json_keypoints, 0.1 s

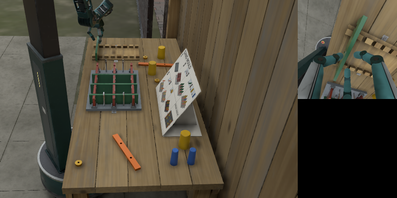R 322 265 102, -1 0 -100, 79 -62 -1, 44, tips 0 -21 152, 24 14 153, -37 21 153. Base. Camera -591 -1558 1054, 49 65 -58, 82 -58 5
{"arm": {"points": [322.6, 265.0, 222.1, 296.6, 285.0, 102.2, 347.3, 245.4, 101.9], "thumb": [0.0, -21.4, 152.4], "index": [24.0, 13.9, 152.7], "middle": [-36.5, 21.1, 152.6]}, "base": [0.0, 0.0, 0.000]}

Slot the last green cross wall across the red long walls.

{"arm": {"points": [322.6, 265.1, 220.0, 296.7, 285.0, 100.2, 347.2, 245.6, 99.8], "thumb": [0.0, -21.5, 152.4], "index": [24.5, 14.1, 152.8], "middle": [-36.6, 21.2, 152.5]}}
